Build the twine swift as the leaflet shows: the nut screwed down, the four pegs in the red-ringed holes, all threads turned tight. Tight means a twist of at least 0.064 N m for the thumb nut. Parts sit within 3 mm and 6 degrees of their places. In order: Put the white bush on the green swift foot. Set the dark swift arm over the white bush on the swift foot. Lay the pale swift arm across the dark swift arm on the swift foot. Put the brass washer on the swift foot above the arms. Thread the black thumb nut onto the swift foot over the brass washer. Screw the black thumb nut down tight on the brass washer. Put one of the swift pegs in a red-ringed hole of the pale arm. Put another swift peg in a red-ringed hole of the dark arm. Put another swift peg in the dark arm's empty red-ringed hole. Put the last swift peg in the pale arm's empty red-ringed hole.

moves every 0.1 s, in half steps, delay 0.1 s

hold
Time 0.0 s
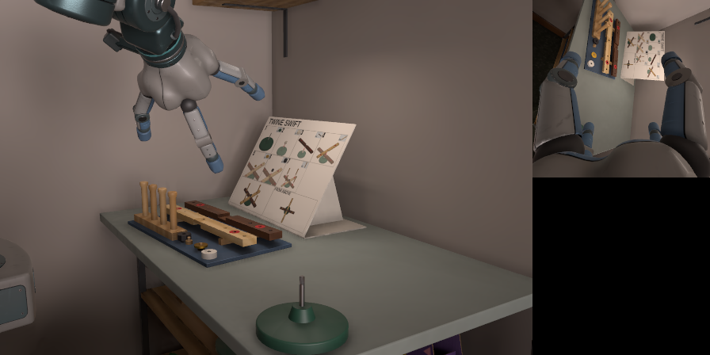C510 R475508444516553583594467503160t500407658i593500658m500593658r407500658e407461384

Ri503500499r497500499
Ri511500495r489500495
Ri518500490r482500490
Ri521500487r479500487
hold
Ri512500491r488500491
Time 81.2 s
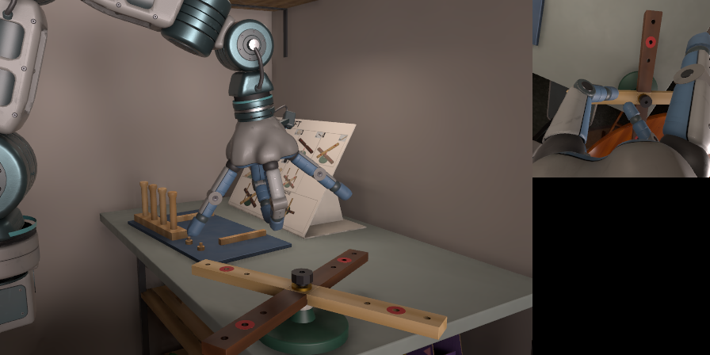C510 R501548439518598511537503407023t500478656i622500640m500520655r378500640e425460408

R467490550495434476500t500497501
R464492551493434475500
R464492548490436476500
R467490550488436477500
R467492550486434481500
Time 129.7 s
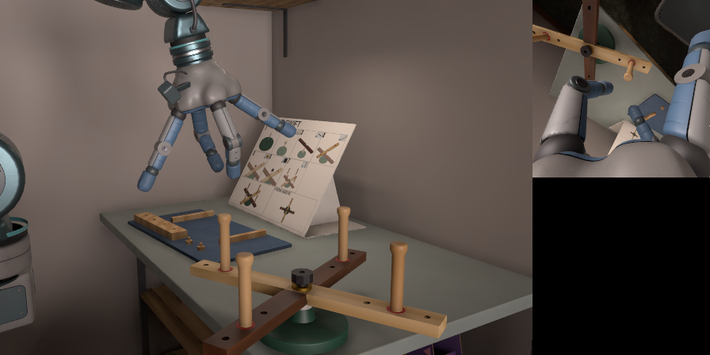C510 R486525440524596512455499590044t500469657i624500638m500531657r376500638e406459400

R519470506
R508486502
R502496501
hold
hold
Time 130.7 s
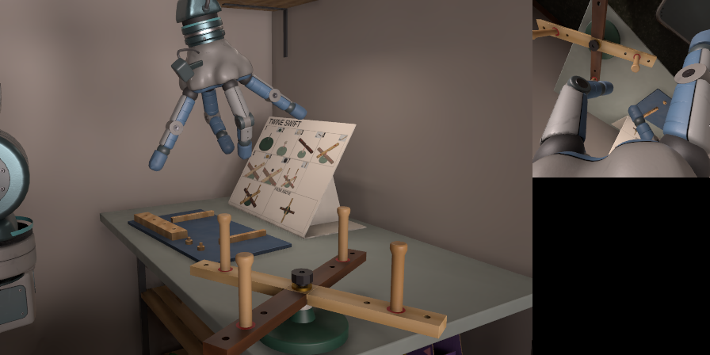C510 R489521441524596512455500589044t500469657i624500638m500531657r376500638e408458402

done
